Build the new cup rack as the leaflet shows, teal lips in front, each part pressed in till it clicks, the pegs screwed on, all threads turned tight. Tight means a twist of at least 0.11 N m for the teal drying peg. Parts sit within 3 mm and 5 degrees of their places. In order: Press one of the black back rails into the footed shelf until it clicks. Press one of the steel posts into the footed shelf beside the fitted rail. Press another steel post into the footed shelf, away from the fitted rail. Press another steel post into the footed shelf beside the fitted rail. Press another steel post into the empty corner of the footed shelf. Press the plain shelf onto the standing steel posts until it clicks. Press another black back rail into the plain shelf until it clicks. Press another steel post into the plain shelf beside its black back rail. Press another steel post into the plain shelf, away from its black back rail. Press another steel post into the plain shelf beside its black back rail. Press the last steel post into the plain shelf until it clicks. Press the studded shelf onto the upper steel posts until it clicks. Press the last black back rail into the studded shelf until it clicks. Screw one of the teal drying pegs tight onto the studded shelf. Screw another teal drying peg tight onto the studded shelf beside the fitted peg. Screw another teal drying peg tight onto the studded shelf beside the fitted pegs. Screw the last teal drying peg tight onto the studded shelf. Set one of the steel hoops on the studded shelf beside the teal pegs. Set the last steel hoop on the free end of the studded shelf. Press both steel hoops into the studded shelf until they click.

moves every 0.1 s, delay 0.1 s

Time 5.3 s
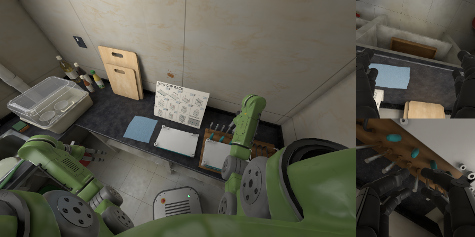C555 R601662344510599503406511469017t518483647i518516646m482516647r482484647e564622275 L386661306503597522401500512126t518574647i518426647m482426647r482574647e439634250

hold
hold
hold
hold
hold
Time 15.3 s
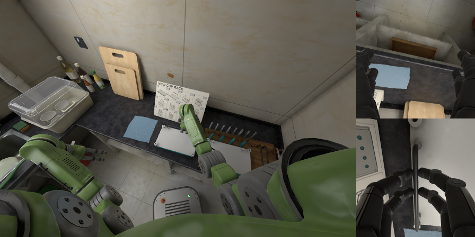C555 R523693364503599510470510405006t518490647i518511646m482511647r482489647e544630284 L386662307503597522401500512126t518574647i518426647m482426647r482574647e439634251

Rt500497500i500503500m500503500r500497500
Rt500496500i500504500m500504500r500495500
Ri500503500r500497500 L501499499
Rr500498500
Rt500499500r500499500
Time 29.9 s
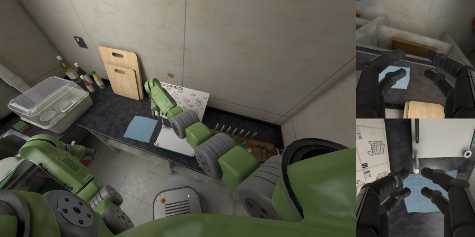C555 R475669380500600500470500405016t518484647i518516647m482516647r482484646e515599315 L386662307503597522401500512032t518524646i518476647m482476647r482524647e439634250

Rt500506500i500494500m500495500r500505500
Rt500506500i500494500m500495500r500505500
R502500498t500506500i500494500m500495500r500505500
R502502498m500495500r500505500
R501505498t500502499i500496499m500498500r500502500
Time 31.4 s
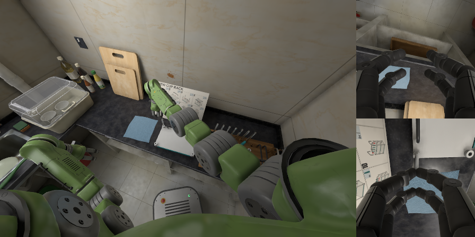C555 R474670382501600500470501405000t519495646i518507647m482505646r482495646e514597317 L386662308503597522401500512032t518524646i518476647m482476647r482524647e439635252

R504490497t500499498i500495496m500499497r500501497
R514482497t500485500i500512499m500514500r500486500
R532483494t500480500i500519500m500519501r500481501
R551494489
R564500487i500511501
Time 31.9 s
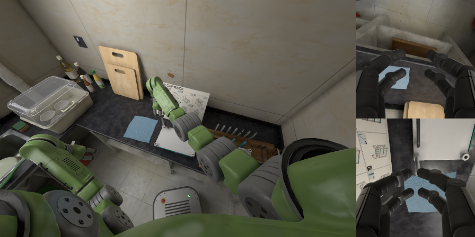C555 R481665379500600500470500405015t519483646i518514646m482515645r482485645e520603311 L386662307503597522401500512032t518524646i518476647m482476647r482524647e440634249

R570502487
R572504489
R571504491
R571504491
R571504491
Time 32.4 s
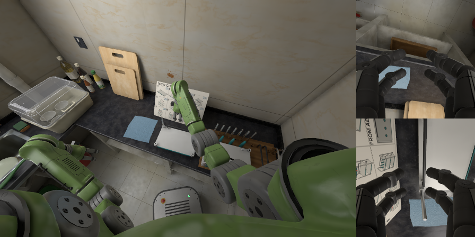C555 R514666374499600500470500405034t518475646i518525647m482524646r482476646e538617301 L386662307503597522401500512032t518524646i518476647m482476647r482524647e439634250

R572503490499500500500
R572502490
R571502490
R569502491
R566501491
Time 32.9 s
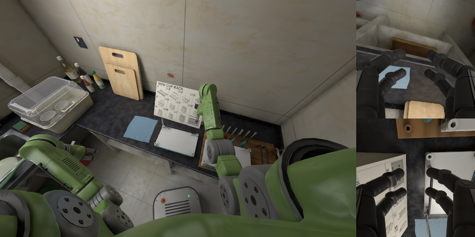C555 R550668369499600500470499405034t518475646i518525647m482524646r482476646e553621293 L386662307503597522401500512032t518524646i518476647m482476647r482524647e439634250

R555501491
R540500493
R524500495
hold
hold
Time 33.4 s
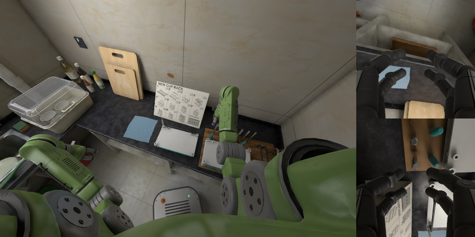C555 R575668365499600499470499405034t518475646i518525647m482524646r482476646e561621291 L386662307503597522401500512032t518524646i518476647m482476647r482524647e438634250

R500500499
hold
R500503499t500504500i500495500m500495500r500505500
R498509500500499499500
R498514501i500495500
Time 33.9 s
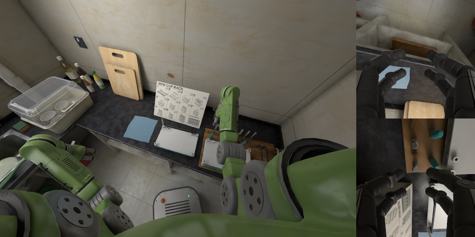C555 R576669365500600499470499405033t518476646i518524647m482524646r482476646e562621291 L386662307503597522401500512032t518524646i518476647m482476647r482524647e439634250

R499515500t500504500i500495500m500495500r500505500
R500514500501500500500i500495500m500495500r500505500
R500511499t500504500i500495500
R500508499t500504501i500495500m500495500r500505500
Ri500495500m500495500r500505500
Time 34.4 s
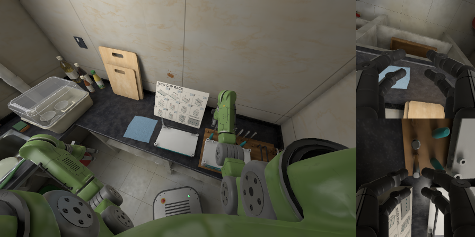C555 R575676365500600500471500404019t518482646i518516647m482516646r482484646e561624290 L386662307503597522401500512032t518524646i518476647m482476647r482524647e439634250

Rt500504500i500495500m500495500r500505500
Rt500505500i500496500m500496500r500504500
Rt500502499i500498499m500498499r500502499
Rt500505498i500492497m500494497r500506497
Rt500508496i500486494m500489495r500511495
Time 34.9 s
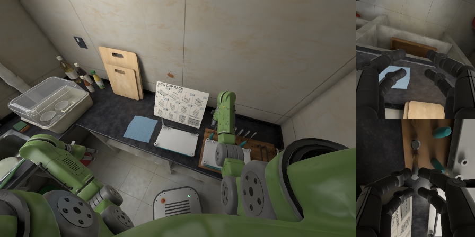C555 R575677366500600500471500404009t519487647i518512647m482510646r482490646e561624290 L386662307503597522401500512032t518524646i518476647m482476647r482524647e439634250

Rt500510495i500485493m500488494r500512494
Rt500510496m500490496r500510496
hold
Rt500508497i500489495m500493497r500507497
R500499499t500505498i500493497m500497499r500502499
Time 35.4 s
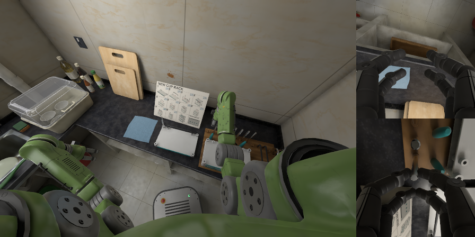C555 R575677366500600500471500404007t519487646i518510646m482506644r482494644e561624290 L386662307503597522401500512032t518524646i518476647m482476647r482524647e439634250

Rt500504499i500495498m500499500r500501500
hold
Ri500494498
hold
R500498499
R500494499i500494498m500499499r500501499
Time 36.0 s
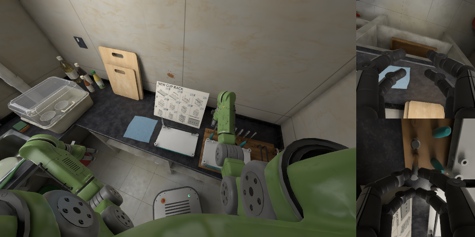C555 R575677365500600500471500404008t519487647i518511646m482507645r482493645e561624290 L386662307503597522401500512032t518524646i518476647m482476647r482524647e439634250

R500489499i500495498
R500484499t500503499r500501500
R497482498
R484483494m500499500r500501500
R468485489
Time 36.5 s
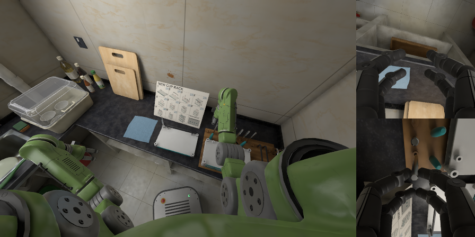C555 R574671365500600500471500404008t519487647i518511646m482507645r482493645e561622290 L386662307503597522401500512032t518524646i518476647m482476647r482524647e439634250

R451487484
R439489480
R433492479t500505498i500494498m500498499r500503499
R432495479i500493498m500497499
R433498480t500506498i500492497m500496499r500504498
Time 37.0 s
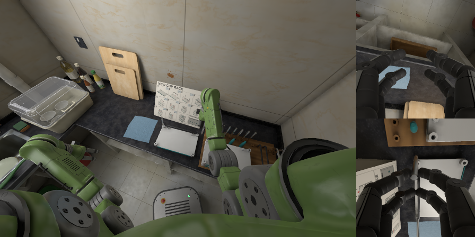C555 R545665357501600500471501404008t519487647i518511646m482507645r482493645e552623283 L386662307503597522401500512032t518524646i518476647m482476647r482524647e439634251

R433500481t500506497i500490496m500495498r500505498
R432502482
R432503483t500507498i500489496m500494498r500506498
R432504484t500507498
R431504486500501501500
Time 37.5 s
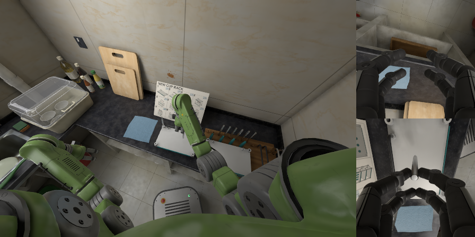C555 R510666348501600500471500404007t519487647i518510646m482506645r482494645e541625281 L386662307503597522401500512032t518524646i518476647m482476647r482524647e439634250

R431505487
R431504489
R434503491
R439502493
R453502495
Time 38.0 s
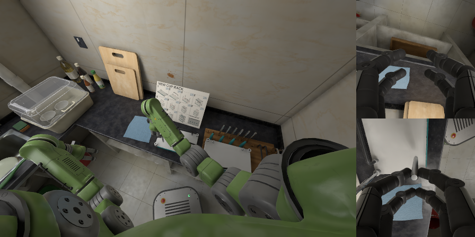C555 R474668343502600500470500405007t519487647i518510647m482506645r482494645e525623286 L386662307503597522401500512032t518524646i518476647m482476647r482524647e439634250

R468500497
R485499498
hold
Rt500505498i500493497m500498499r500503499
Rt500504498i500495498m500500499r500501499
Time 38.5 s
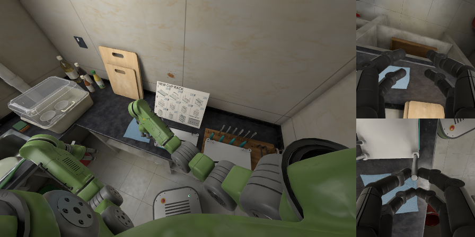C555 R463669342501600500470500405007t519487647i518510647m482506645r482494645e516620289 L386662307503597522401500512032t518524646i518476647m482476647r482524647e439634250

hold
hold
R500500500
R501500500
hold
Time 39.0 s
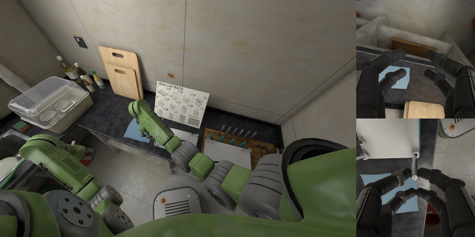C555 R462669342500600500470500405008t519487646i518511647m482507645r482493645e516620289 L386662307503597522401500512032t518524646i518476647m482476647r482524647e439634250

hold
hold
R502501498
R502503497500500501500
R502504497
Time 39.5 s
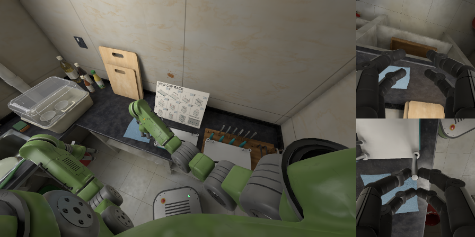C555 R463670342500600500470500405008t519487646i518511647m482507645r482493645e517620289 L386662307503597522401500512032t518524646i518476647m482476647r482524647e439634250

R502505498
R502506499
R501507499
R501507499
R501506499
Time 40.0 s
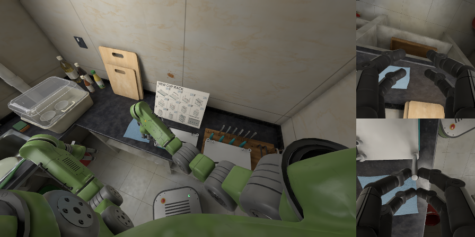C555 R463673342500600500470499405008t519487646i518511647m482507645r482493645e517622288 L386662307503597522401500512032t518524646i518476647m482476647r482524647e439634250

hold
R501500499
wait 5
R502499499
hold
hold
R501499499
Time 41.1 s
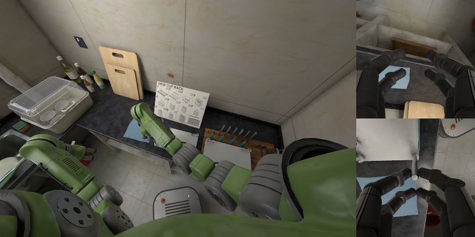C555 R463674342500600500470500405008t519487647i518511647m482507645r482493645e518622288 L386662307503597522401500512032t518524646i518476647m482476647r482524647e439634250

Rt500503499i500495498m500499500r500501500
Rt500501500i500498500
Rt500499500i500501500m500501500r500499500
Rt500499500m500501500r500499500
Rt500498500i500502500m500502500r500498500
Rt500498500i500503500m500503500r500497500
Rt500497500i500503500m500504500r500496500
Rt500499500i500504500m500505501r500494501
Rm500505501r500494501
Rm500505501r500495501
R501498499
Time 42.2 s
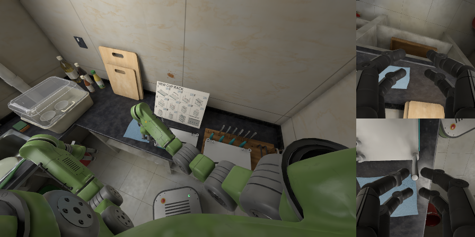C555 R463674342500600500470500405017t519483647i518516647m482513646r482487646e518622288 L386662307503597522401500512032t518524646i518476647m482476647r482524647e439634250

R501492500m500502501
R501486500
R501484500
R501488500
R501493500
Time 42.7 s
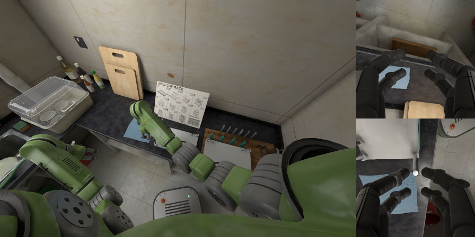C555 R463670342499600500470500405018t519483647i518517647m482517647r482484646e517621288 L386662307503597522401500512032t518524646i518476647m482476647r482524647e439634250

R502497500
hold
hold
Rt500504500i500496500m500497500r500502501
Rt500506500i500494500m500495500r500504501
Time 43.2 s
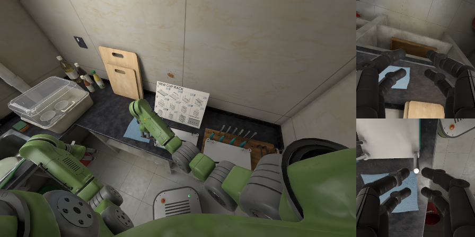C555 R463668342500600500470500405018t519484647i518517647m482517647r482484646e517620289 L386662307503597522401500512032t518524646i518476647m482476647r482524647e439634250

Rt500506500i500494499m500495500
Rt500506500i500493500m500495500r500506500
Rt500506500i500494500m500495500r500506500
R501500499t500506500i500495500m500495500r500506500
R501503499i500495500m500494500r500506500
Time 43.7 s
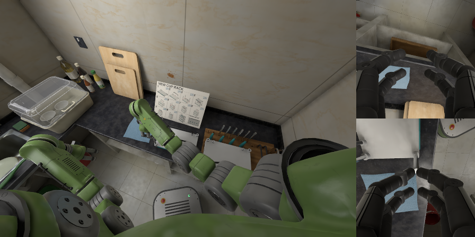C555 R463668342500600500470500405000t519493647i518508647m482510647r482491647e517620289 L386662307503597522401500512032t518524646i518476647m482476647r482524647e439634250

R501505499t500505498i500492497m500494498r500507497
R501506499t500509496i500486494m500488495r500513494
R502508499r500512494
R502510498t500510495i500486493m500488494r500512494
R503513498i500484493m500487494r500513494
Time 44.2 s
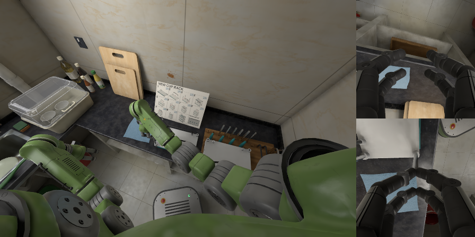C555 R462670343499600500470500405000t519495647i518507647m482506647r482495647e517621289 L386662307503597522401500512032t518524646i518476647m482476647r482524647e439634251

R502514499t500511495i500483492m500486493r500514493
R502514499t500512494i500481491m500485492r500516492
Rt500513494i500480490m500484491r500517491
Ri500479490m500483491r500518491
R503514498499500500500t500514493i500477489m500482490r500519489
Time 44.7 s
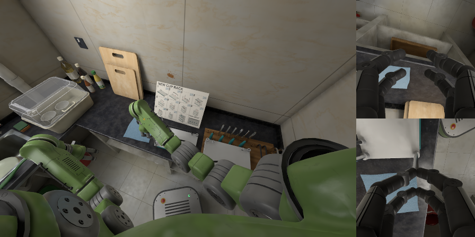C555 R462670344500600500470500405000t519496646i518508647m482505646r482495646e515620290 L386662308503597522401500512032t518524646i518476647m482476647r482524647e438635252

Rt500515493i500476489m500481490r500520489
R503511498i500476488m500481489
R504497498t500507496i500485493m500489494r500511494
R507482499t500491499i500503498m500506499r500494499
R521478503t500480501i500516500m500518501r500482501
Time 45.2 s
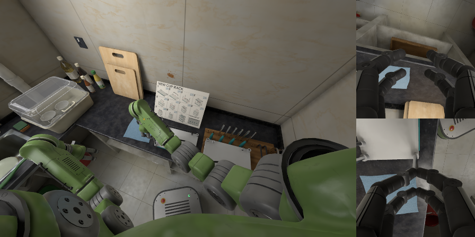C555 R463669342501600499470499405000t519496646i518507646m482506646r482495646e516620289 L386662307503597522401500512032t518524646i518476647m482476647r482524647e439634251

R538483504t500481501i500519501m500519501r500481501
R555493505
R564496508
R568500509
R568502510
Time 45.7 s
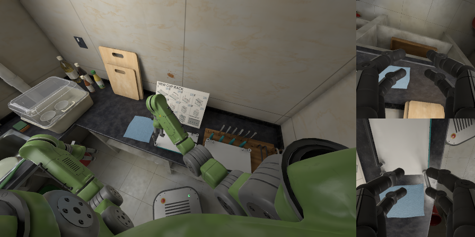C555 R486663346499600500470500405033t519475647i518525647m482525647r482476647e528622286 L386662307503597522401500512032t518524646i518476647m482476647r482524647e439634251

R567503511
R567504511
R568504511
R568504511
R568504512
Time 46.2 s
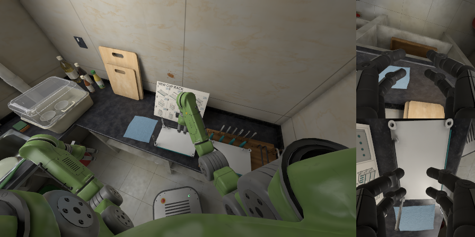C555 R521665351499600500470499405034t519475647i518525647m482525647r482475647e543624281 L386662307503597522401500512032t518524646i518476647m482476647r482524647e439634250

R567504512
R567505512
R567504512
R567503512
R567503511
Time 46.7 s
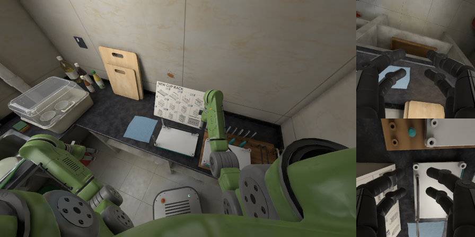C555 R555667357499600499470499405034t519475647i518525647m482525647r482475647e553624282 L386662307503597522401500512032t518524646i518476647m482476647r482524647e439634250

R564502511
R558501510
R544500507500499499500
R530499504
R515499502
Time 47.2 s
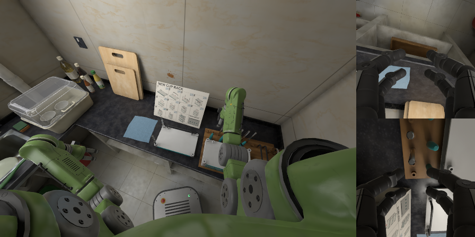C555 R583668362499600499471499404034t519475647i518525647m482525647r482475647e563621289 L386662307503597522401500512032t518524646i518476647m482476647r482524647e438634250

hold
hold
hold
hold
hold
R500500499
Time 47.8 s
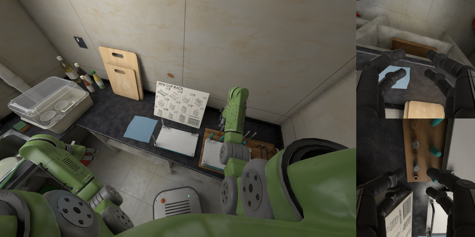C555 R585668362500600499471499404034t519475647i518525647m482525647r482475647e565621290 L386662307503597522401500512032t518524646i518476647m482476647r482524647e439634250

R499500499
hold
hold
hold
R500507499501501500500t500505500i500494500m500495500r500505500
R499514499
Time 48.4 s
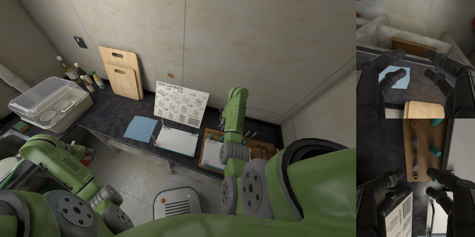C555 R585668362500600499471499404034t519475647i518525647m482525647r482475647e565621290 L386662307503597522401500512032t518524646i518476647m482476647r482524647e439634250

R499517499t500505500m500495500r500505500
R500514500t500505500i500494500m500495500r500506500
R500513499t500505500i500494500m500495500r500505500
R500510499t500505500i500494500m500495500r500506500
R500506499t500505500i500494500m500495500r500506500
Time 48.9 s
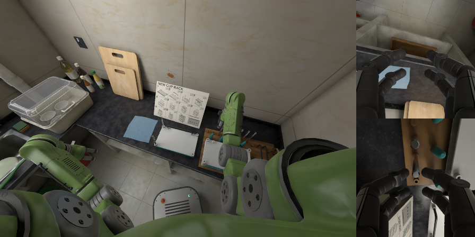C555 R585676362500600500470500405016t519484647i518516647m482518647r482483647e564624289 L386662307503597522401500512032t518524646i518476647m482476647r482524647e439634250

Rt500505500i500494500m500495500r500506500
Rt500505500m500495500
Rt500501499i500497499m500499499r500502499
Rt500505497i500491496m500494497r500506497
Rt500508496i500486493m500490495r500511495
